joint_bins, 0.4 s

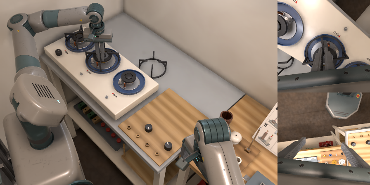R joints 125 54 -92 123 -58 100 -108, 432 -261 274, 0 0 -100, 0 100 0, 128. L joints 131 88 -119 118 -83 100 -89, 418 533 119, 0 0 -100, -88 48 0, 6. Torso joints 646. Base. Camera 108 -522 1135, 28 58 -77, 90 -44 0

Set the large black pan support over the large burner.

128 128 128 128 128 128 128 255 128 128 128 127 128 128 127 37 128 128 128 128
